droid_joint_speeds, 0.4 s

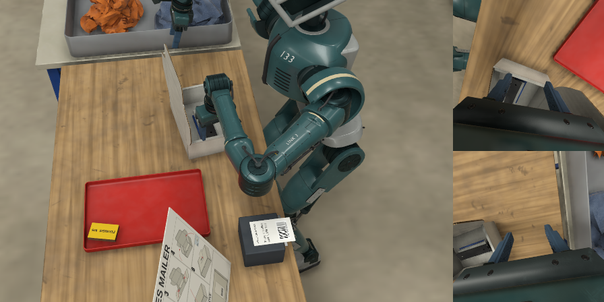R joints 126 88 -114 130 88 -88 49, 364 -356 979, 26 -2 -97, -12 -99 -1, 65. L joints 85 33 -82 125 -92 92 12, 339 65 930, 3 -9 -100, 98 18 1, 67. Torso joints 347. Base. Camera 614 1096 2112, -19 -61 -77, -96 29 0

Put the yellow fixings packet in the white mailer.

[0.00, 0.00, 0.00, 0.00, 0.00, 0.00, 0.00, 0.41, -0.16, 0.86, 0.15, 0.00, -0.05, -0.23, -0.43, 0.39, 0.000, 0.000, 0.000, 0.000]
